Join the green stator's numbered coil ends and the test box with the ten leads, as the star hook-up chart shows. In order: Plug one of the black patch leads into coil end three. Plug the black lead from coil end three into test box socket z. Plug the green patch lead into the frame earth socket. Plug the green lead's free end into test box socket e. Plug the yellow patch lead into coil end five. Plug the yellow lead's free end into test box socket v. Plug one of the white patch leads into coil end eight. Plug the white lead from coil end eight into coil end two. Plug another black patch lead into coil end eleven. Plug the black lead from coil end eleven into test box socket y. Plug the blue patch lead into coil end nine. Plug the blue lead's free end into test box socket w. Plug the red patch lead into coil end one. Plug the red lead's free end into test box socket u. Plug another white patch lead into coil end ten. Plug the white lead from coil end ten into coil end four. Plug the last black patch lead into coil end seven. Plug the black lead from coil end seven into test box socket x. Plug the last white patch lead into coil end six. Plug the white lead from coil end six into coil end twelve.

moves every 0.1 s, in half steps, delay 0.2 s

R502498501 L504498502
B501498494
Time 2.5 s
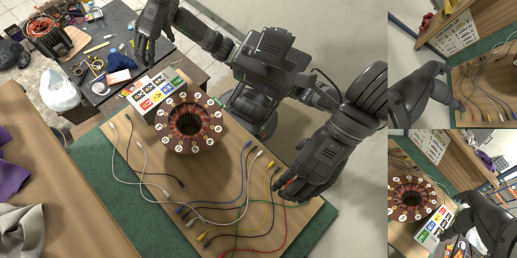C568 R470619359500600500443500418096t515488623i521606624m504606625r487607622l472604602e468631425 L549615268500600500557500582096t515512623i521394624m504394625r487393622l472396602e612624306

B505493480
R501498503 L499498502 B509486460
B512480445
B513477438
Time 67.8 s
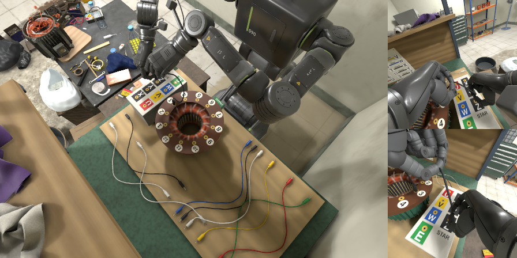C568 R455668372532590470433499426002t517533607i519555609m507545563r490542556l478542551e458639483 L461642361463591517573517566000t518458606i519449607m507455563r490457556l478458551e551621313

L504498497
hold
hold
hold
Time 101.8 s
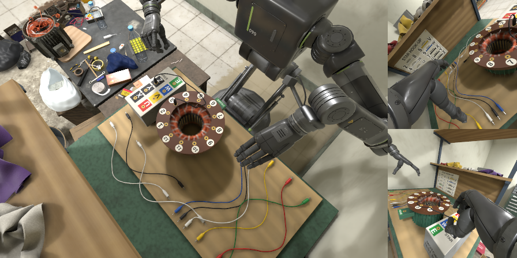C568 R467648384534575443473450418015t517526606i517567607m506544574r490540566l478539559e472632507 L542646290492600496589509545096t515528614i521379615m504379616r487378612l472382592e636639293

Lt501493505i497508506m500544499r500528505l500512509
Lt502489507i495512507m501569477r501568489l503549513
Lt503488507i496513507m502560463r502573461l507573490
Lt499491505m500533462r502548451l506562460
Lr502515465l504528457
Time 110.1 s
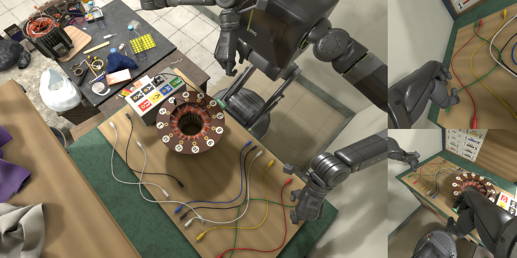C568 R533642359544589488450513414015t517526606i517567607m506544574r490540566l478539559e458618425 L579690247500600501523500597014t517474607i517433607m506457574r490460566l479461560e657633304

R488494498496498512500e502496496
R496496500497498505500
R499500502499500502500
hold
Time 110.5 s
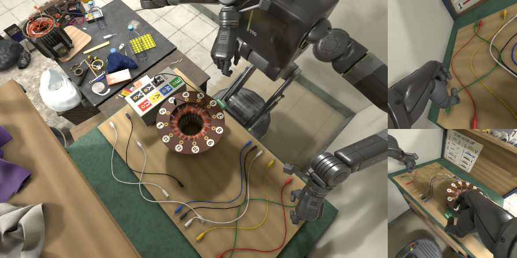C568 R529641357531594484452501412015t517526606i517567607m506544574r490540566l478539559e459617425 L579690247500600500523500597014t517474607i517433607m506457574r490460566l479461560e657633304

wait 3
R500498504
hold
hold
L498500504t500499500
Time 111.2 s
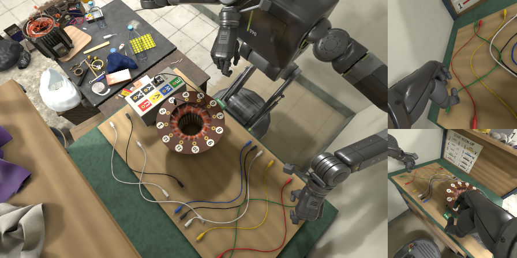C568 R529641357530594484452500412015t517526606i517567607m506544574r490540566l478539559e459617425 L579690247500600501523499597014t517474607i517433607m506457574r490460566l479461560e657633304

L487516507500504500500
L475536509498508499500t500495499i500504499m500500499r500500499l500500499
L465552511498512499500t500498500i500502501m500499500r500500501l501500500
L465556511498512499500t500496500i500504501m500499500r500500501
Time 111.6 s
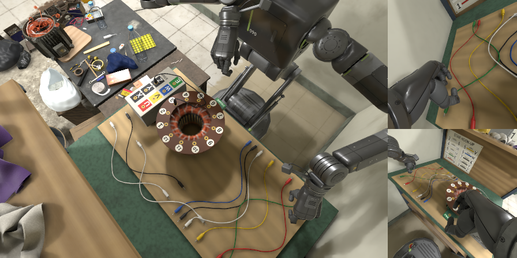C568 R529641358530594484452500412015t517526606i517567607m506544574r490540566l478539559e459617425 L577692248500600501525500597013t517473607i517433607m506457574r490460566l479461560e656634304

L475550509500508500500i500504500m500500501r500500501
L486538506500504500500
L495528504i500501500
L498520504t500496497i501506497m500500498r500500498l500500499
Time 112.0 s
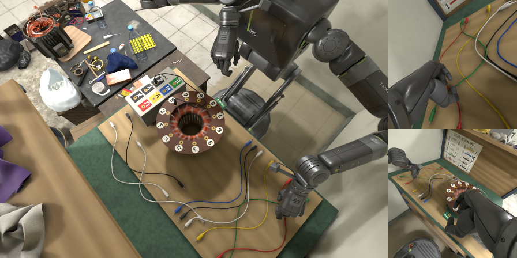C568 R528641357530594484452500412015t517526606i517567607m506544574r490540566l478539559e459617425 L571704249500600500532500595006t517468607i518438608m506456575r490460566l479461560e652641302

L501512503t500501500i500501500m500500499r500500499l499500500
Lt501498499i501503499
L499498502t500501502i499498502m500500501r500500501
Lt500499501i500501502l501500500
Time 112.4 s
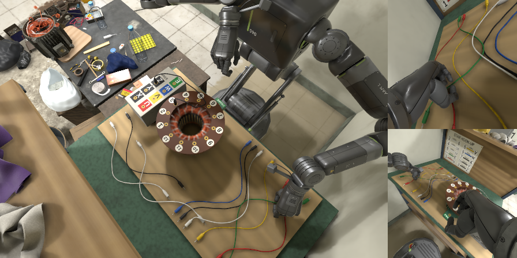C568 R529641358530594484452500412015t517526606i517567607m506544574r490540566l478539559e459617425 L571707250500600500532500595003t517467605i518441606m506457573r490460565l478461559e651642302

Lt500496501i500503502l501500500
Li500504501
Lt500496500i501505500
Lt500497500i501505500
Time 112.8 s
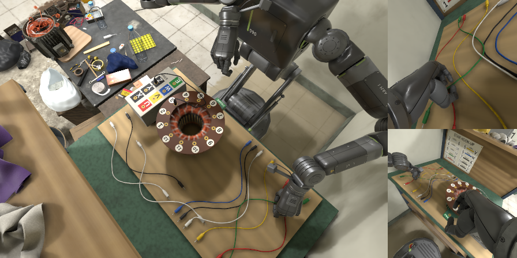C568 R529641358530594484452500412015t517526606i517567607m506544574r490540566l478539559e459617425 L571707249500600500532500595000t518465607i518442608m506457574r490460566l479461560e651642302

Li501505500
Li500504500
Lt499496499i500505499
Lt500495499
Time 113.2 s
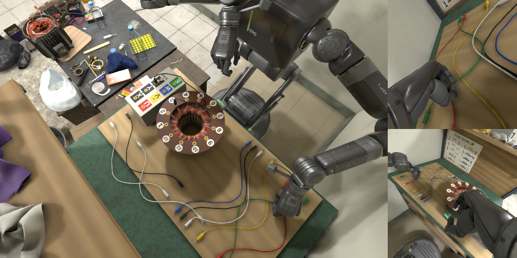C568 R529641358530594484452500412015t517526606i517567607m506544574r490540566l478539559e459617425 L571707249500600500532500595000t518462607i519448608m506457574r490460566l479461560e651642302

Li501505498
Lt500494496i501506496m500500499r500500499l500500499
Lt502487492i503512492m500500497r500500497l500500497
Lt502482487i504517487
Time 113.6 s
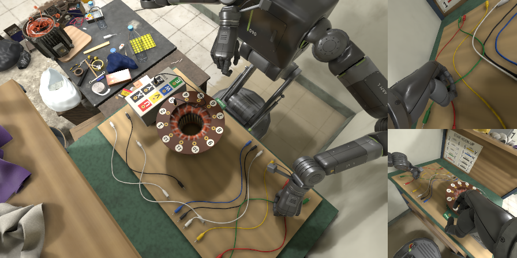C568 R529641358530594484452500412015t517526606i517567607m506544574r490540566l478539559e459617425 L571707249500600500532500595000t518461608i519448609m507457574r490460566l479461560e651642302

Lt502483488i504516488m500500497r500500497l501500497
Lm500500497r500500497l501499498
Lm500500497r500500497l501499498
Lm500500497r500500497l500500498
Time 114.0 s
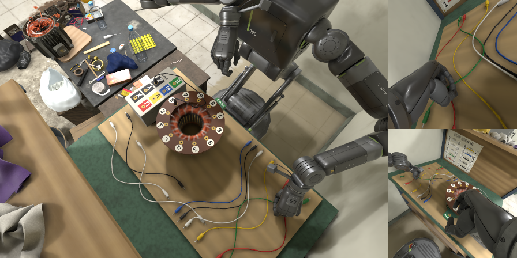C568 R529641358530594484452500412015t517526606i517567607m506544574r490540566l478539559e459617425 L571707249500600500532500595000t518460607i519449607m507456571r490460563l479461556e651642302

R500502500 L500498504m500500497r500500497l500500498
R509516491 L501486503m500500497l500500498
R520534479 L499470502m500500497r500499498l500499498
R530552468 L499456502499504502500m500500497l500499498
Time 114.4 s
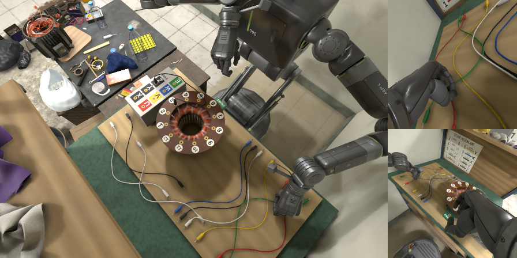C568 R529642357530594484452500412015t517526606i517567607m506544574r490540566l478539559e459618424 L571706250500600500532500595000t518460606i519449607m507456566r490460559l479460553e651642302

R537562460 L498450504499508502500m500499498r500499498
R538568457 L496444507497518505500m500499498r499499499l500499499
R540570458 L495440513496530507500r499499499
R539568460 L493438517495536509500r499499499
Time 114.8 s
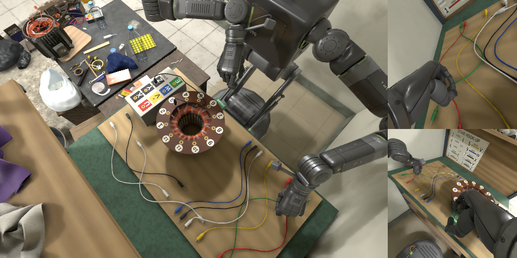C568 R536655349530594484452501412015t517526606i517567607m506544574r490540566l478539559e463624413 L571697250498600499538501593000t518460606i519449607m507456563r490459557l478459551e654638303

R539564460 L492436520495536509500r500498499
R532554465 L489436526495536509500
R522540475 L483438532495536509500
R511522488 L479436541495536509500
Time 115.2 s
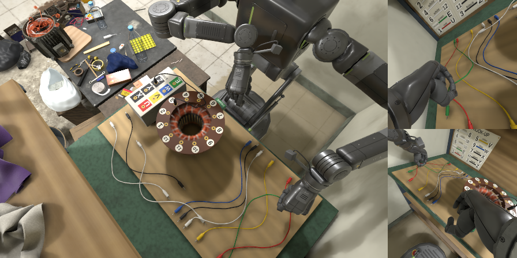C568 R544668340530594484452501412015t517526606i517567607m506544574r490540566l478539559e470631404 L569685254492600497559507580000t518460606i519449607m507455563r490457556l478458551e659630306

R504508497498500499500 L476436546496536507500
L473432551496536507500
L471432555495536509500
L470434557495536509500
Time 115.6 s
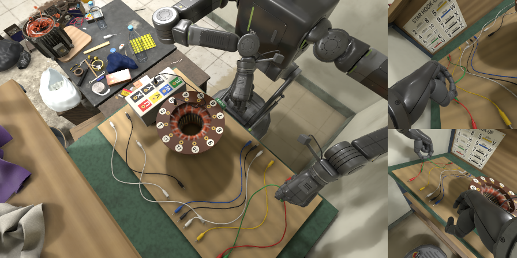C568 R546671338530594484452500412015t517526606i517567607m506544574r490540566l478539559e471633402 L565674261487599496575512565000t518460606i519449607m507455563r490457556l478458551e662625308

L471436555496534507500
L474442550496532507500
L479452541499526506500
L487472525500516504500
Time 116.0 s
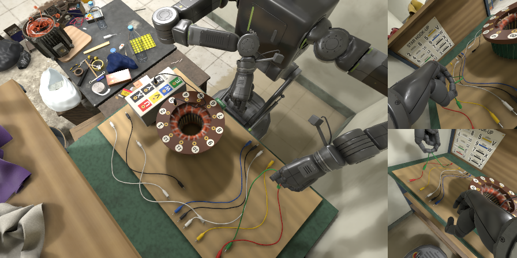C568 R546671338530594484452500412015t517526606i517567607m506544574r490540566l478539559e471633402 L559661272481598497588519544000t518460606i519449607m507455563r490457556l478458551e663624309

hold
L499496502
hold
hold
